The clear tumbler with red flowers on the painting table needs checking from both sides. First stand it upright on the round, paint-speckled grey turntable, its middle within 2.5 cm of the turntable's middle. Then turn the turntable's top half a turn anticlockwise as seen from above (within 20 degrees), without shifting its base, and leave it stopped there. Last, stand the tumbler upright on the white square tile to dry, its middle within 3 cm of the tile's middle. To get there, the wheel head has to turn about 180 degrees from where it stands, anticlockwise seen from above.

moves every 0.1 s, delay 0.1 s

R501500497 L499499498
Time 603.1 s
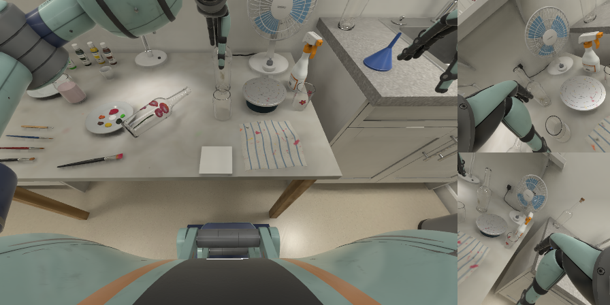C557 R601549332502600499498501600096t515488623i521606624m504606625r487607622e641546251 L495558369500600500502500400096t515512623i521394624m504394625r487393622e421530312

R496505499501498501500 L498498498
R488513502501494501500 L497497498
R480521508501491501500 L495496498
R474526516502488501500 L493495499
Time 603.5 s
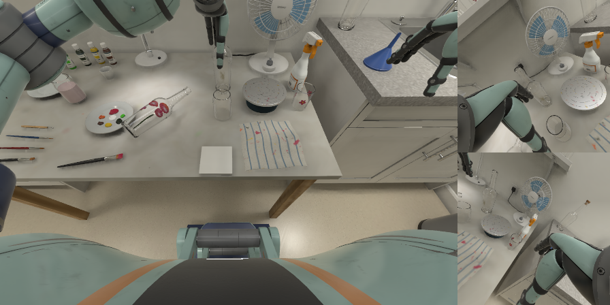C557 R595554335501600500490500599096t515488623i521606624m504606625r487607622e640550253 L493557369500600500502500400096t515512623i521394624m504394625r487393622e419530311

R473529524502486501500 L492494499
R476528530502485501500 L491493499
R479526534503485501500 L490492498
R482523536503485501500 L490491498
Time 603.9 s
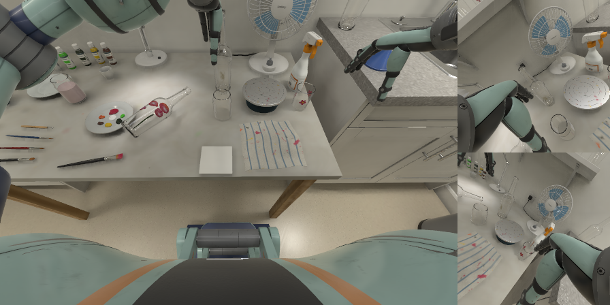C557 R584567348499600503467497595096t515488623i521606624m504606625r487607622e633561264 L489555369500600500502500400096t515512623i521394624m504394625r487393622e416529310

R485522538503485501500 L489491498
R488521541503486501500 L489492498
R490521542502486501500 L490493498
R492520542502485501500 L490493499
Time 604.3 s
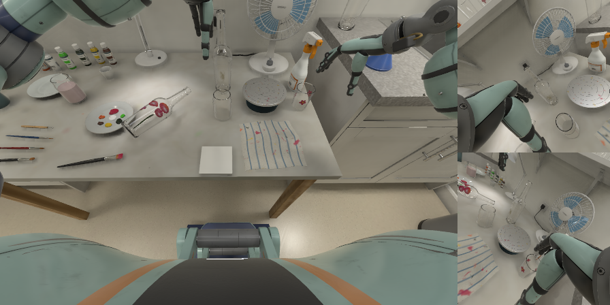C557 R578577367496600505447494585096t515488623i521606624m504606625r487607622e623568278 L485551369500600500502500400096t515512623i521394624m504394625r487393622e413528309

R494519542503485502500 L490493499
R496518540503486501500 L492493498
R498517532503489501500 L493494498
R500514521502492501500 L494495498
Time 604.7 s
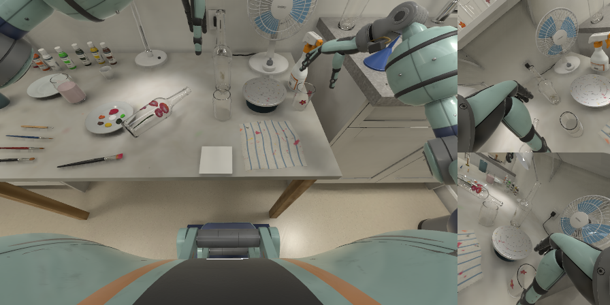C557 R576585385493600506430490571096t515488623i521606624m504606625r487607622e611568290 L481549369500600500502500400096t515512623i521394624m504394625r487393622e410527307

R501509511501495500500 L496496498
L499498498
R500500498
R501499498501501500500
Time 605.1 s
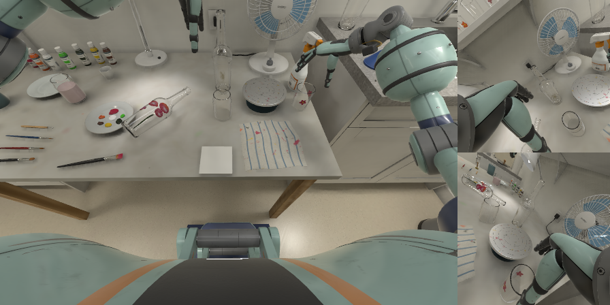C557 R576588388493600507427490567096t515488623i521606624m504606625r487607622e608567293 L480548369500600500502500400096t515512623i521394624m504394625r487393622e410527307

R501499498
hold
hold
hold
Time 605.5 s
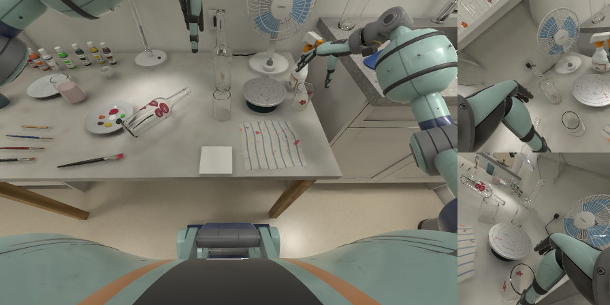C557 R576588388493599507427490568096t515488623i521606624m504606625r487607622e608568293 L480548369500600500502500400096t515512623i521394624m504394625r487393622e410527307

R500498497 L500498496
hold
hold
hold
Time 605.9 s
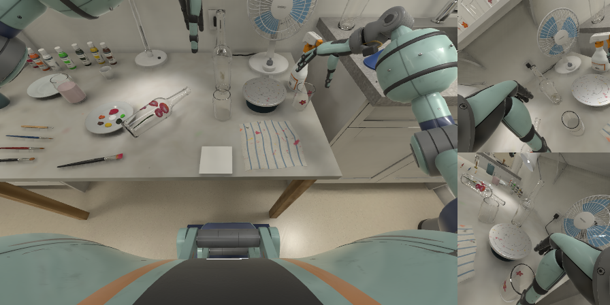C557 R576588388493599507427490568096t515488623i521606624m504606625r487607622e609568292 L480548368500600500502500400096t515512623i521394624m504394625r487393622e409527307

R498506500
R496513502t500502501i500499501m500498500r500498500
R496518502t500505501i500495501m500495500r500495500
R497520500t500504501i500495501m500495500r500495500
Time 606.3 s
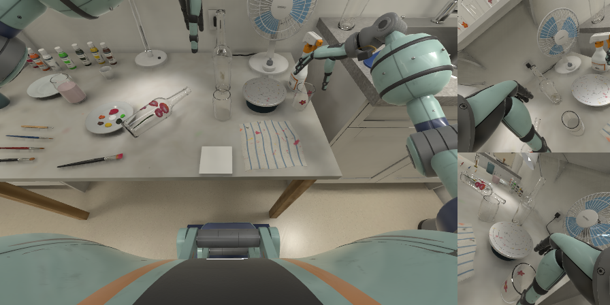C557 R575593389493599507427490568096t515490624i521603625m504604625r488604622e607570293 L480548368500600500502500400096t515512623i521394624m504394625r487393622e409527307

R499521499500500501500t500504501m500499500
R500521498t500508502i500495501m500499500r500494500
R500518498t500504500i500497500m500497500r500497500
R500515498t500503500i500496500m500495500r500496500
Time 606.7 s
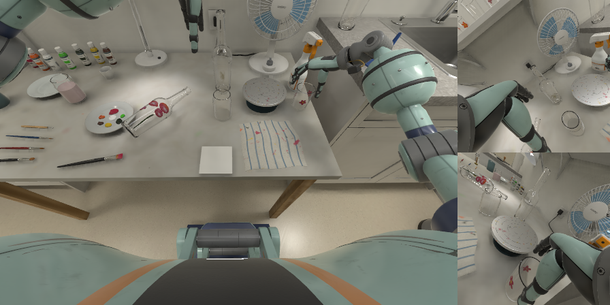C557 R574602390492599507427489568088t515497625i521598626m504602625r488598622e606573292 L480548368500600500502500400096t515512623i521394624m504394625r487393622e409527307

R500507498t500501499i500497500m500495500r500495500
Rt500502500i500496500m500495500
Rt500503500i500496500m500495500r500495500
Rt500504500i500497500m500495500r500495500
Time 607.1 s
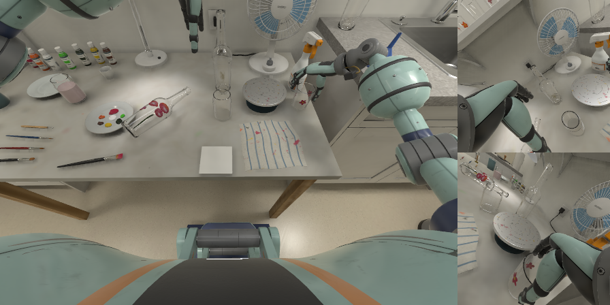C557 R574605390492599507427489568078t515500625i521592626m504594625r488592622e606575291 L480548368500600500502500400096t515512623i521394624m504394625r487393622e409527307

Ri500496500m500495500r500495500
Rt500503500m500495500r500495500
Rt500503500i500496500m500495500r500495500
Ri500496500m500495500r500495500
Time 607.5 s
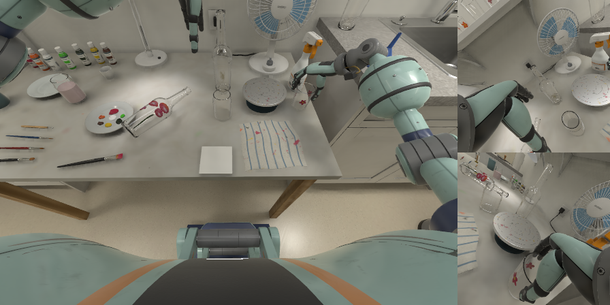C557 R574605389492599507427489568070t515503625i521589626m504589625r488587622e606575291 L480548368500600500502500400096t515512623i521394624m504394625r487393622e409527307

Rt499500500i500496500m500495500r500495500
Rt500498500i500496500m499500500r500495500
Ri500496500m500501500r500495500
Rt500499500i500496500r500495500
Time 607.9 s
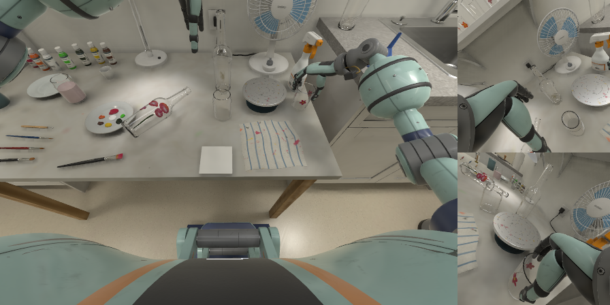C557 R574605390492599507427489568067t515503625i521584626m504586625r488580622e606575291 L480548368500600500502500400096t515512623i521394624m504394625r487393622e409527307

Rt500505500i500498500m500498500r500501500
R500499498t500513500i500495499m500495499r500501500
Rt500519499i500492499m500494499
Rt500516500r500498500
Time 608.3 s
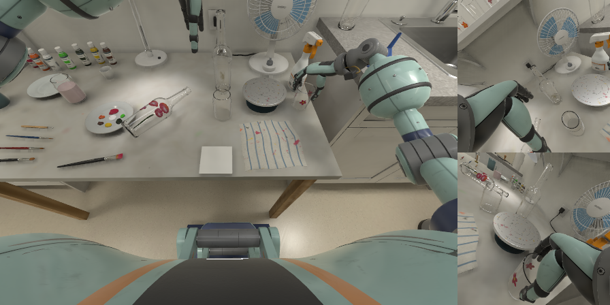C557 R574605389492599507427489568064t515505625i521583625m504585625r488580622e606575291 L480548368500600500502500400096t515512623i521394624m504394625r487393622e409527307

R499497498t500518499i500489499m500493499r500497500
R499488498500501500500
R497478497500503500500
R492467492501504500500r500497499
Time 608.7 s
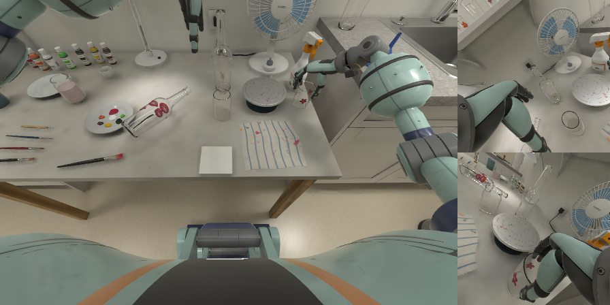C557 R574600389492599507429490569063t515505625i521582625m504584625r487579622e606573291 L480548368500600500502500400096t515512623i521394624m504394625r487393622e409527307

R485460488501504500500
R475462484500504500500
R466469483500504500500
R460478486500505500500
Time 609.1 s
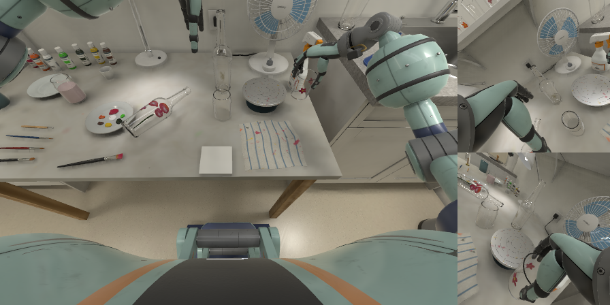C557 R563585383493599508433490574063t516505625i521582625m504584625r487578621e608571291 L480548368500600500502500400096t515512623i521394624m504394625r487393622e409527307

R456485492500505500500
R454493502500504500500
R456497513500504500500
R462502523500504500500
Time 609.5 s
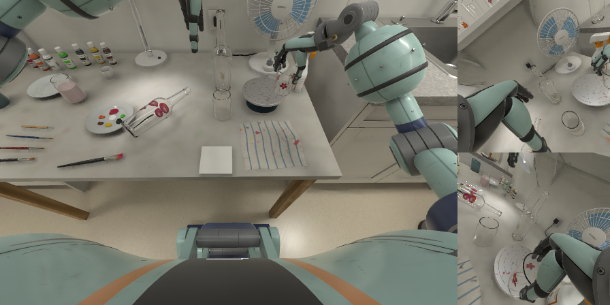C557 R546582384494599508438490578063t516505625i521582625m504584625r487578621e602572295 L480548368500600500502500400096t515512623i521394624m504394625r487393622e409527307

R471504528501504500500
R483509522501504500500
R493512512
R498508504
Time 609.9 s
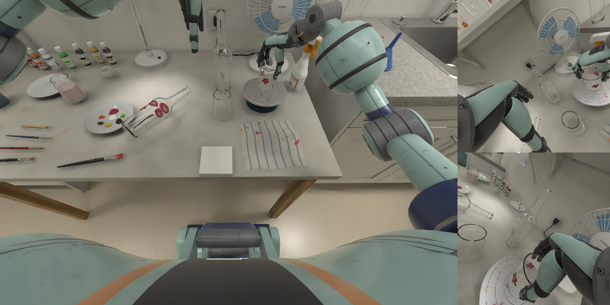C557 R535586395494599508443490582063t516505625i521582625m504584625r487578621e588570303 L480548368500600500502500400096t515512623i521394624m504394625r487393622e410527307

hold
hold
hold
R501499498500501500500
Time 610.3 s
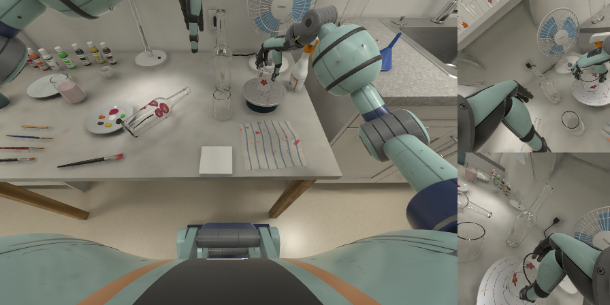C557 R535587395494599509443489581063t516505625i521582625m504584625r487578621e588570303 L480548368500600500502500400096t515512623i521394624m504394625r487393622e409527307

R503501499
R503502499
R501502498
R500502498
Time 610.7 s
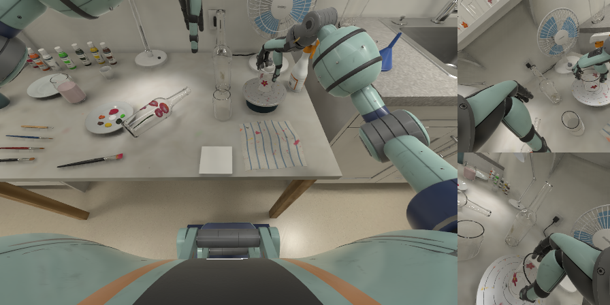C557 R535588396494599509444490582063t516505625i521582625m504584625r487578621e588571303 L480548368500600500502500400096t515512623i521394624m504394625r487393622e409527307

R500501498
R500501498
R500502498
R500502498
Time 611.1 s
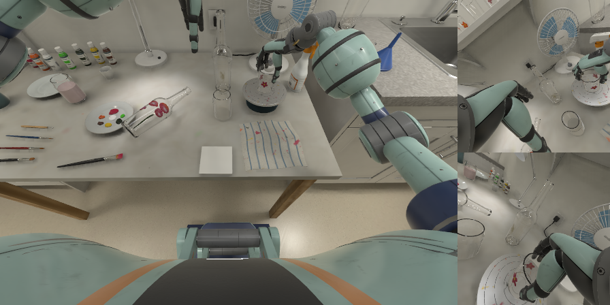C557 R535590396494599509444490582063t516505625i521582625m504584625r487579621e588572303 L480548368500600500502500400096t515512623i521394624m504394625r487393622e409527307

R500502498
R500499498
hold
hold
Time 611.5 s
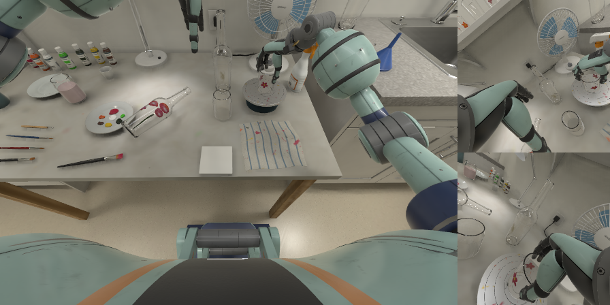C557 R536590396494599509444490582063t516505624i521582625m504584625r487579621e588572303 L480548368500600500502500400096t515512623i521394624m504394625r487393622e409527307

hold
hold
Rt499518499i499490499m501494500r501498500
hold
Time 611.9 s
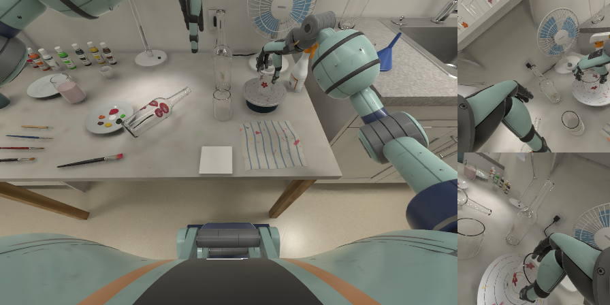C557 R536590396494599509444490582063t515505624i521582625m504584625r487579621e588572303 L480548368500600500502500400096t515512623i521394624m504394625r487393622e409527307

Rt499508500i499495500m500497500r500499500
R500498498t501500500i501500500m499500500r499500500
Rt501500500i500501500
Rt501500500m500501500r500501500
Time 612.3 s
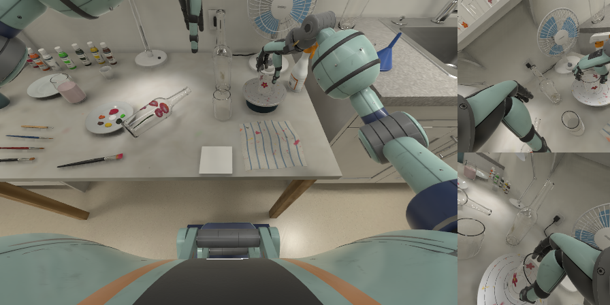C557 R535590396494599509444490582066t516503624i521583625m503585625r487579621e588572303 L480548368500600500502500400096t515512623i521394624m504394625r487393622e409527307

R500497498t500500501i500501500m500501500r500502500
Rt500499500i500502500m500502499r500502500
R500493499t499495500i500506500m500506500r500506500
R500488499t499493499i500512500m500510500r500512500
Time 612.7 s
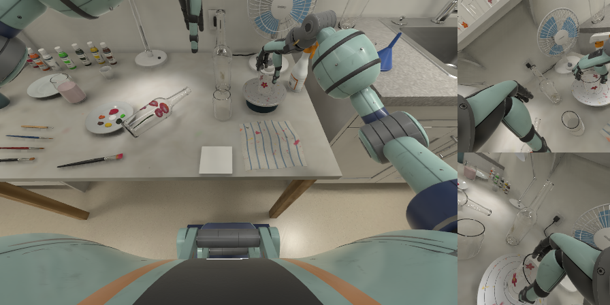C557 R536588396494599509444490582071t516501625i521586625m503588625r487582621e588571303 L480548368500600500502500400096t515512623i521394624m504394625r487393622e409527307

R500482498t499491499i500513500m501512500r501516500
R500476498t500493499i500511500m501510500r501513500
R500475498t500496500i500505500r500509500
R500478498t500500501
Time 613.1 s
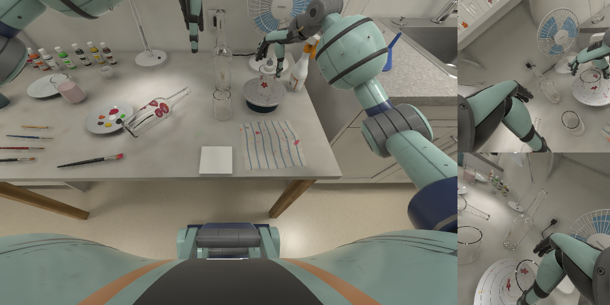C557 R536579396494599509444490582095t515491624i521601625m504601625r488600622e588567305 L480548368500600500502500400096t515512623i521394624m504394625r487393622e409527307

R500486498
hold
hold
hold
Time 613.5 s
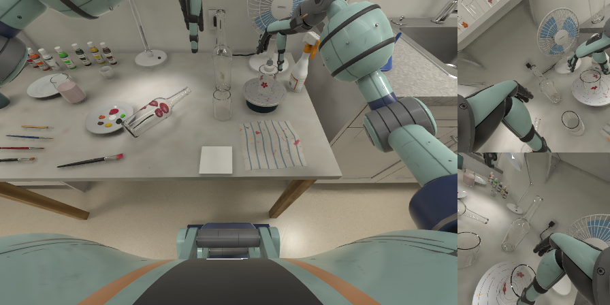C557 R536576396494599509444490582093t515492624i521601625m504601625r487601622e588565306 L480548368500600500502500400096t515512623i521394624m504394625r487393622e409527307

hold
Rt501501500i500501500
Rt521511502i501509497m500504500r500501500
Rt549540494i502524489m500517498r499510498
Rt556567476i504532480m500531493r498522492
Rt531583458i504528479m500539484r497530486
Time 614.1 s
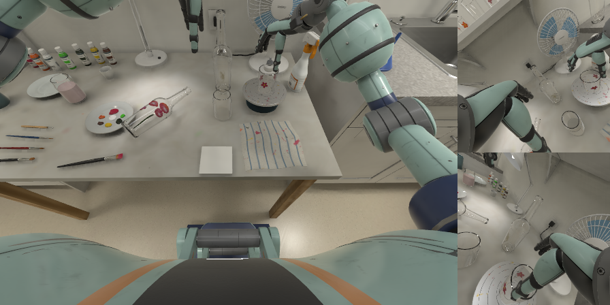C557 R536576396494599509444490582084t553517623i523619618m504613624r487608621e588565306 L480548368500600500502500400096t515512623i521394624m504394625r487393622e409527307

Rt497571457i503518484m500532480r496531479
Rt480543474i502509491m500517486r497520484
Rt484517491m500507492
Rt493502502i501498502m500491507r499500500
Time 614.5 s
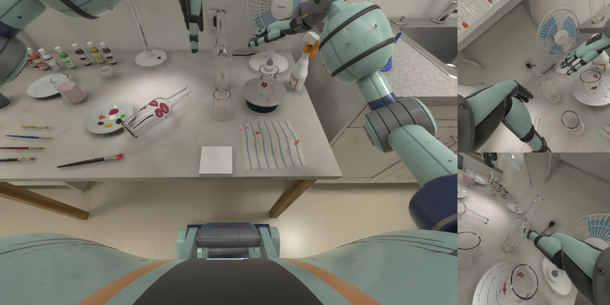C557 R536576396494599509444490582031t563599576i526640602m504651604r483643599e588565306 L480548368500600500502500400096t515512623i521394624m504394625r487393622e409527307

Rt493492511i502488510m500442523r502468520
Rt487486515i503482513m501399498r505415513
Rt478482514i502481512m501408453r507401469
Rt480485510i501488506m500453440r506435442
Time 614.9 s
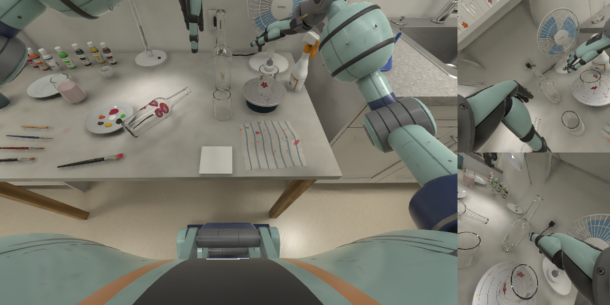C557 R536576396494599509444490582000t550590590i529621617m506565616r486578619e588565306 L480548368500600500502500400096t515512623i521394624m504394625r487393622e409527307

Rt488493502
Rt495497500i500499500
Rt499498499i500500499m500500497r500501494
R499500496r500501496
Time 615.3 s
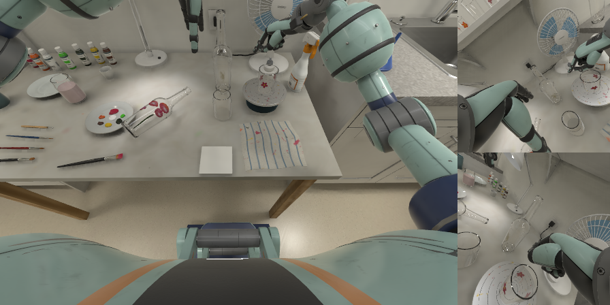C557 R536576396494599509444490582000t533580594i528608623m505540565r490537562e588565306 L480548368500600500502500400096t515512623i521394624m504394625r487393622e409527307

R497503489501503500500m500500499
R495508480501506500500t499499500
R493514472502508501500 L500499498
R491519466502510501500
